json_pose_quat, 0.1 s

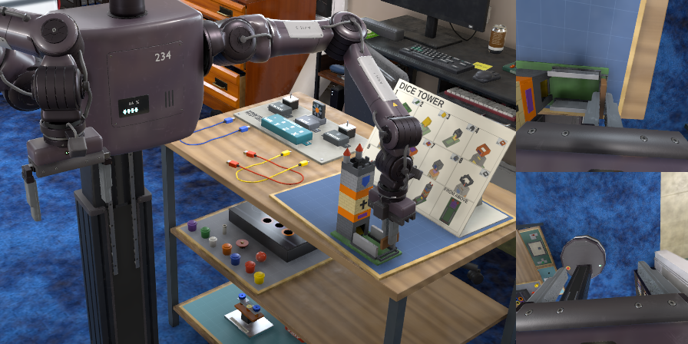R 366 -249 1211, 0 0 -100, 0 -100 0, 110. L 337 520 870, -1 8 -100, 100 8 0, 7. Base. Camera 1440 -571 1861, -74 48 -48, 53 85 2
{"right": {"position": [0.366, -0.249, 1.211], "rotation": [0.000, -1.000, 0.000, 0.001], "gripper": 0.110}, "left": {"position": [0.337, 0.520, 0.870], "rotation": [0.031, -0.676, -0.736, -0.028], "gripper": 0.007}, "base": [0.000, 0.000, 0.000]}

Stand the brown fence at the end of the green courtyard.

{"right": {"rotation": [0.001, -1.000, 0.000, 0.000]}, "left": {"position": [0.337, 0.522, 0.858]}}
